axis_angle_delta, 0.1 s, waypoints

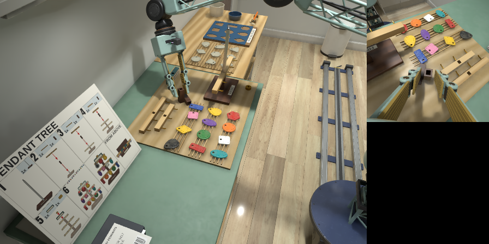R 977 106 918, -38 33 -86, 65 76 0, 42. Base. Camera 605 1036 1656, 26 -68 -68, -93 -36 0

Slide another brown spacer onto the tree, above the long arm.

position: -0.1 0.1 -0.1; rotation: -0.56 -0.83 0.01 0.3
